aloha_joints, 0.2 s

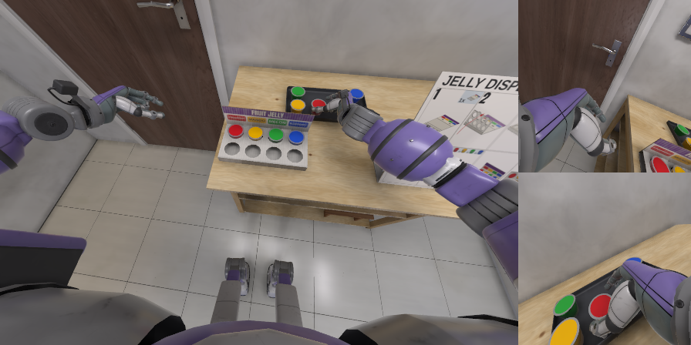R joints 63 45 -60 91 1 -40 132, 642 -191 54, 54 56 -62, 72 -69 0, 43, tips 15 7 124, 15 87 126, 6 44 75, -10 40 66. L joints 24 84 -23 110 80 -13 64, 497 309 141, 27 -74 -61, -91 -40 8, 22, tips 15 -21 124, 15 -73 125, 7 -43 74, -10 -41 66. Torso joints 442. Base. Head 3 65. Camera 144 4 504, 43 3 -90, 6 -100 0
[0.422, 1.472, -0.405, 1.923, 1.395, -0.223, 1.121, 0.23, 0.015, -0.021, 0.124, 0.015, -0.073, 0.125, 0.007, -0.043, 0.074, -0.010, -0.041, 0.066, 1.099, 0.782, -1.049, 1.584, 0.021, -0.701, 2.300, 0.45, 0.015, 0.007, 0.124, 0.015, 0.087, 0.126, 0.006, 0.044, 0.075, -0.010, 0.040, 0.066, 0.442, 0.000, 0.000, 0.000, 0.060, 1.127]

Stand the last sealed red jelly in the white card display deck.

[0.423, 1.471, -0.406, 1.922, 1.399, -0.223, 1.117, 0.23, 0.015, -0.021, 0.124, 0.015, -0.073, 0.125, 0.006, -0.044, 0.074, -0.010, -0.041, 0.066, 1.086, 0.742, -1.043, 1.530, -0.014, -0.680, 2.306, 0.45, 0.015, 0.007, 0.124, 0.015, 0.087, 0.126, 0.007, 0.044, 0.075, -0.010, 0.040, 0.066, 0.442, 0.000, 0.000, 0.000, 0.060, 1.127]
